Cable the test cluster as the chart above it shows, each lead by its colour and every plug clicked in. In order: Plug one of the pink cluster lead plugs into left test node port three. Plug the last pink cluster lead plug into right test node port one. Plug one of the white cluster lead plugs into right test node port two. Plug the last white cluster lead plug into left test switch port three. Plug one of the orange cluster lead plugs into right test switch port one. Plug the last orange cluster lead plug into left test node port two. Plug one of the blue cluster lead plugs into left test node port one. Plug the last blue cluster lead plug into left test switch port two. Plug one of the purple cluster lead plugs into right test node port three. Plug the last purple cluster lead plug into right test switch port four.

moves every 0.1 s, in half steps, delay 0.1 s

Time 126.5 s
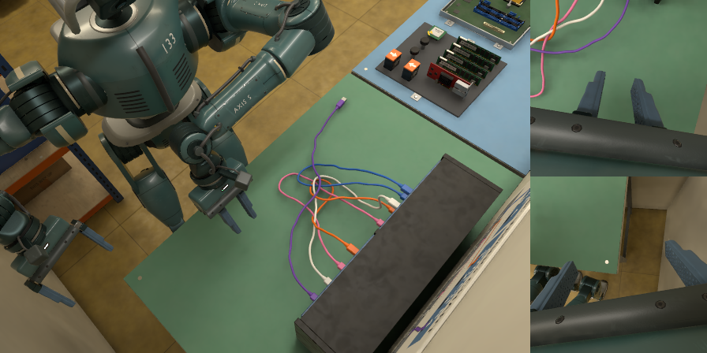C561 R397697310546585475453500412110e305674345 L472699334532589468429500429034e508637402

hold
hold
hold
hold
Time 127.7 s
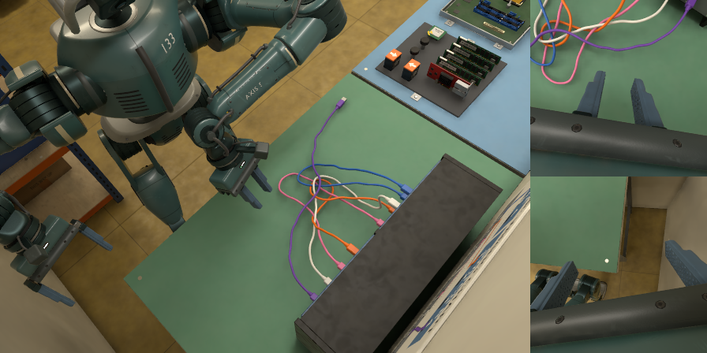C561 R397697309546585476453500412110e304673346 L484704353543588479457500410034e516636412

L546518577500460498500
L546518577500460498500
L546518579501460496500
L546518579501460496500e525502541
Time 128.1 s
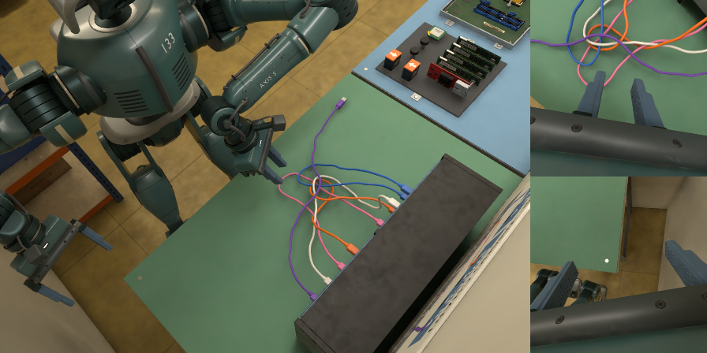C561 R397697309546585476453500412110e304673346 L493707368549587490481499402034e520637418

L544518579501460496500e528504545
L544518579501462496500e526508545
L544518579502462498500e527510551
L544518579500460498500
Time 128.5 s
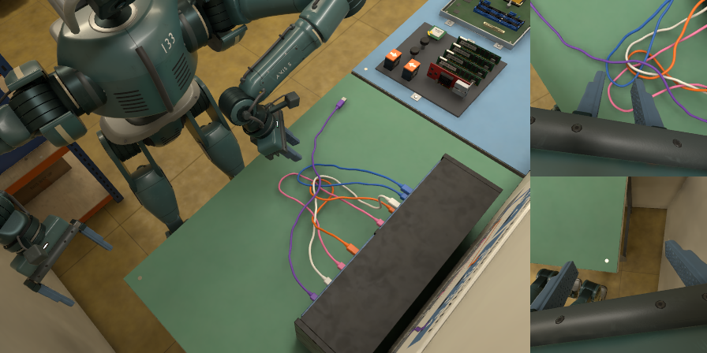C561 R397697309546585476453500412110e304674346 L504712387552585507513500401034e528639431

L544518579501460496500
L542518577501462496500
L542518577501462496500
L542518579502460498500
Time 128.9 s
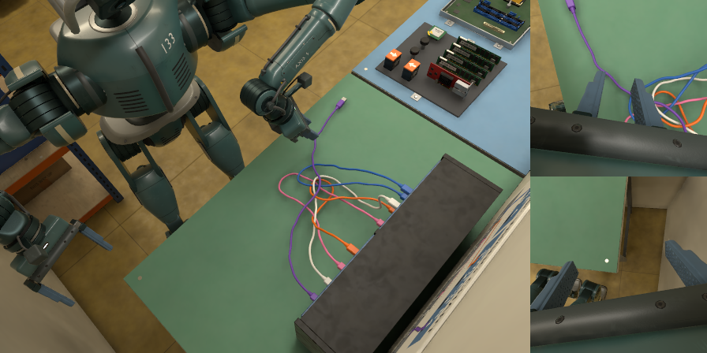C561 R397697309546585476453500412110e304674346 L512715402550584520538500407034e532642440

L542518579504460498500e515518573
L540520578504462498500
L540522576502462498500
L539530570502464498500
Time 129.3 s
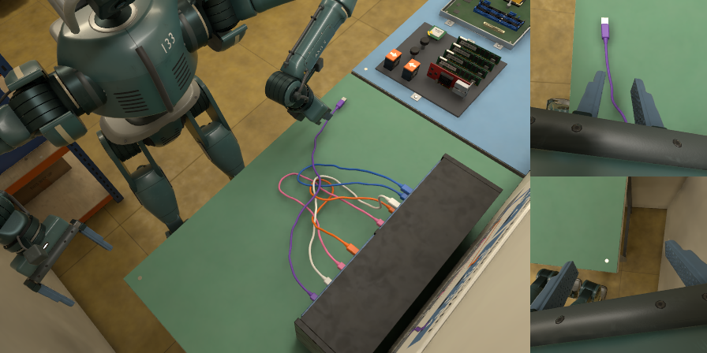C561 R397697309546585476453500412110e304673346 L521719419543583535563500422034e535646456

L536536560502468498500
L526536543502478498500
L515530526500486500500
L507518511500494500500
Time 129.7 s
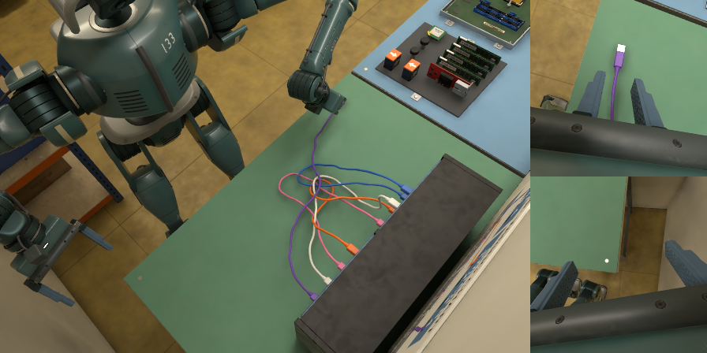C561 R397697309546585476453500412110e304674346 L527726430536582544577500437034e536653469

L502506502
hold
hold
hold
hold
